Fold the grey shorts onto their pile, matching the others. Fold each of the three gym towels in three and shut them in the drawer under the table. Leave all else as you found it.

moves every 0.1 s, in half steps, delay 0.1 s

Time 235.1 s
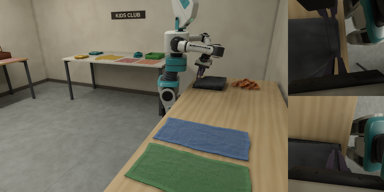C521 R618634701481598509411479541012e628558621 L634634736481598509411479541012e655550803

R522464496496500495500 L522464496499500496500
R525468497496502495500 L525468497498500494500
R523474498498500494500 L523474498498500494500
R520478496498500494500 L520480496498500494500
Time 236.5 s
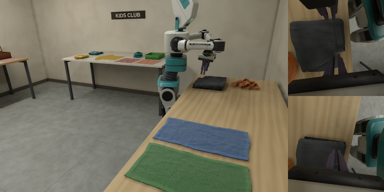C521 R629622699488599505410487543030e629548621 L645622734489599506410487542013e654543804

R551492482497500493540 L559490497495500493540
R555492481497500493540 L561490496495500493540
R557490480497500493531 L562492495497500493540
R557490480495500493500 L562492495497502493540
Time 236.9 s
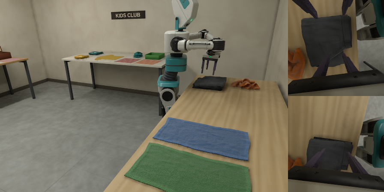C521 R639620695493600503410492543095e628547620 L656620733492600503410492542064e654543805

R553492482495500491500 L561490496497502493523
R548492486497500493500 L555492498497500493500
R540494487498500494500 L546494497497500493500
R532494488498500494500 L535494497498500494500
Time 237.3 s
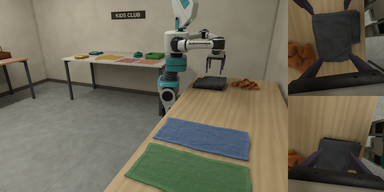C521 R650618691498600501410498543108e628545620 L669618732497600501410497543108e654542804

R517496493 L521496498
hold
hold
R500502500
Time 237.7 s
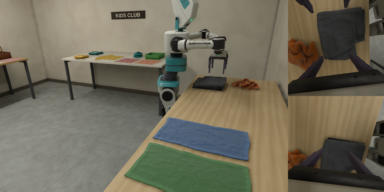C521 R655618690500600500410500543108e628545620 L674618732500600500410500543108e654542804

hold
hold
R500504500 L500504500
R500514500e500508500 L500516500e500508500
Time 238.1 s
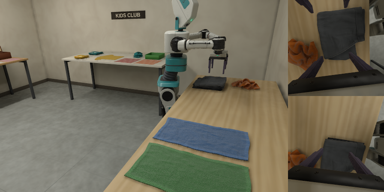C521 R655618690500600500410500543108e628545620 L674618732500600500410500543108e654542804

R500530500e500522500 L500532500e500524500
R501544502e500536500 L500544500e500538500
R501548502e500544500 L500548500e500544500
R500544500e500546500 L500544500e500544500
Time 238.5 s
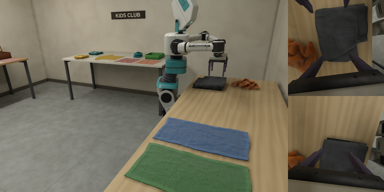C521 R655627690500600500410500543108e628552620 L674627732500600500410500543108e654550804

R500542500e499544498 L500542500e500542500
R500544500e499542498 L500542500e500542500
R500542500e499540498 L500540500e500542500
R500538500e499540498 L500540500e500540500
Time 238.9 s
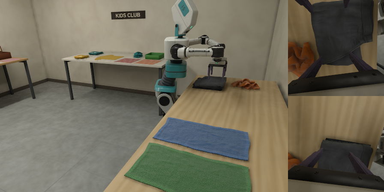C521 R655636690500600500410500543108e628562620 L674636732500600500410500543108e654559804

R500538500e499540498 L500538500e500540500
R500532500e499536498 L500532500e498536501
R500518500e499524498 L500518500e498524501
hold
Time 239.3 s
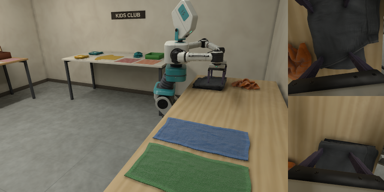C521 R655643690500600500410500543108e628569620 L674643732500600500410500543108e654566804

hold
hold
hold
hold
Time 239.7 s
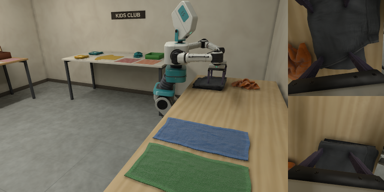C521 R655643690500600500410500543108e628569620 L674643732500600500410500543108e654566804

R500504500 L500504500
R500510500 L500510500
R500510500 L500514500
R500510500 L500514500
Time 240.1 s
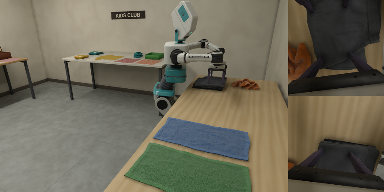C521 R655644690500600500410500543108e628570620 L674644732500600500410500543108e654567804

R498508501 L500514500
R498508501 L500514500
R500508500 L500516500
R500510500 L500514500
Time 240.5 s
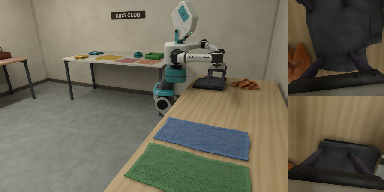C521 R655645690500600500410500543108e628570620 L674646732500600500410500543108e655568803

L500512500
R500508500 L499510503
R501508502 L499510503
R501508502 L501512502
